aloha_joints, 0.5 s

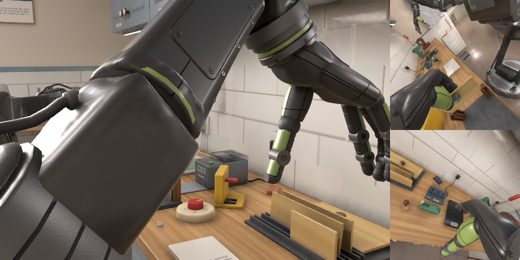R joints 105 84 -65 113 -98 98 -141, 394 -425 293, -1 0 -100, 97 -26 -1, 96, tips 15 -12 123, 21 106 124, 4 106 125, -13 107 122, -28 104 102. L joints 87 59 -77 87 128 -88 -69, 445 252 160, -4 -7 -100, 18 98 -8, 0, tips 15 -39 124, 20 -55 126, 4 -53 125, -13 -51 122, -27 -49 109. Torso joints 438. Base. Camera 91 -719 406, 44 88 -17, 89 -45 -1
[1.526, 1.030, -1.342, 1.514, 2.229, -1.539, -1.206, 0.00, 0.015, -0.039, 0.124, 0.020, -0.055, 0.126, 0.004, -0.053, 0.125, -0.013, -0.051, 0.122, -0.027, -0.049, 0.109, 1.827, 1.475, -1.140, 1.978, -1.715, 1.715, -2.453, 1.00, 0.015, -0.012, 0.123, 0.021, 0.106, 0.124, 0.004, 0.106, 0.125, -0.013, 0.107, 0.122, -0.028, 0.104, 0.102, 0.438, 0.000, 0.000, 0.000]

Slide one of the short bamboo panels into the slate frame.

[1.500, 1.036, -1.344, 1.523, 2.219, -1.518, -1.222, 0.00, 0.016, -0.069, 0.108, 0.019, -0.031, 0.114, 0.005, -0.045, 0.121, -0.012, -0.049, 0.121, -0.027, -0.048, 0.109, 1.827, 1.475, -1.140, 1.978, -1.715, 1.716, -2.453, 1.00, 0.015, -0.012, 0.123, 0.021, 0.106, 0.124, 0.004, 0.106, 0.125, -0.013, 0.107, 0.122, -0.028, 0.104, 0.102, 0.438, 0.000, 0.000, 0.000]
